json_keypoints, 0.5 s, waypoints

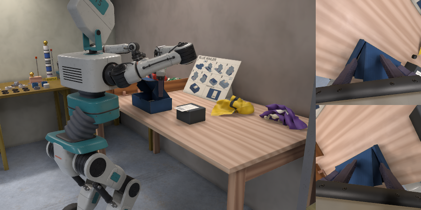R 431 -147 122, 24 24 -94, -77 -54 -33, 78. L 478 18 124, 8 -33 -94, 37 -87 33, 78. Base. Camera -830 -1249 536, 71 64 -29, 66 -75 -2
{"right": {"points": [402.3, -175.5, 235.2, 468.8, -120.8, 138.4, 393.2, -173.6, 106.0]}, "left": {"points": [468.8, 57.6, 236.8, 496.4, -24.3, 140.2, 460.1, 60.7, 107.5]}, "base": [0.0, 0.0, 0.000]}

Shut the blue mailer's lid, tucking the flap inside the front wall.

{"right": {"points": [391.0, -173.8, 210.8, 461.2, -118.3, 117.1, 387.4, -171.3, 81.3]}, "left": {"points": [458.8, 62.5, 211.3, 488.6, -21.9, 117.6, 453.7, 62.2, 81.8]}}
